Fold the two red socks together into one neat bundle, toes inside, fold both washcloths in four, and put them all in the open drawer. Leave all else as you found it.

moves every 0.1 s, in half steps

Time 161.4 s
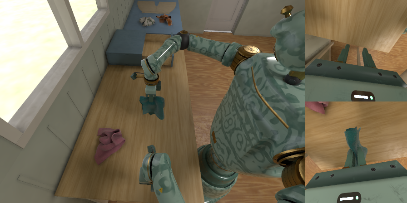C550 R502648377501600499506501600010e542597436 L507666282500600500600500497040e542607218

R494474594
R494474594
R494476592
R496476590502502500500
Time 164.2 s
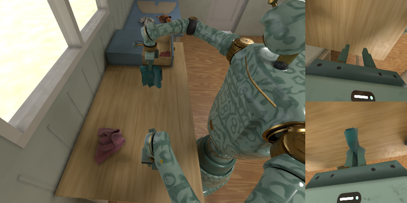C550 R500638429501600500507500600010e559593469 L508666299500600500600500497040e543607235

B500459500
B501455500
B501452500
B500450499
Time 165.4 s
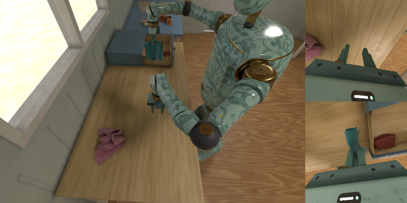C550 R504638499501600500507500600010e562593539 L511666369500600500600500496040e546607305

B500437499
B500437499
B500437500
B500438500
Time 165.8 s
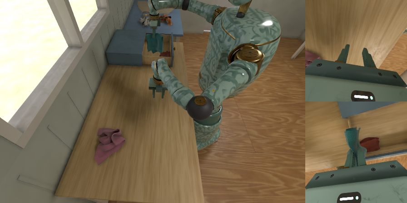C550 R505638527501600500507500600010e564593566 L513666397500600500600500496040e547607333

B500439500
B501441499
B501443499
B500444499
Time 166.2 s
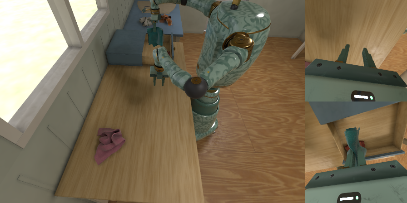C550 R507638556501600500507500600010e566593592 L514666426500600500600500496040e548607359

B500446500
B500449500
B500453500
B500456499
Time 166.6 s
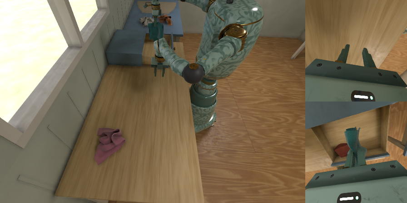C550 R509638578501600500507500600010e567593614 L516666448500600500600500496040e550607381

B500459499
B500462500
B500466500
B501470500
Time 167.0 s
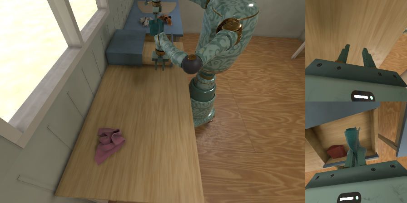C550 R510638594501600500508500600010e569593631 L516666464500600500600500496040e550607398

B501474500
B500478500
B500483499
B500488500
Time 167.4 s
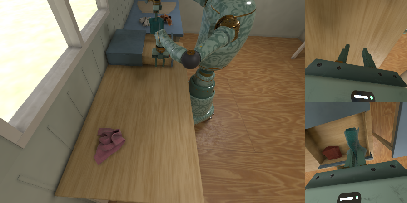C550 R510638603501600500508500600010e569593641 L517666473500600500600500496040e551607407

B500492500
hold
hold
hold
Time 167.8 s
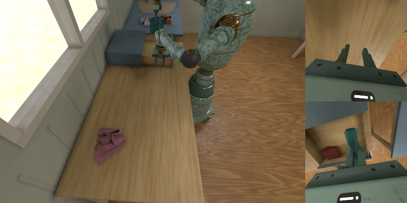C550 R510638604501600500508500600010e569593643 L517666474500600500600500496040e551607410

hold
hold
hold
hold
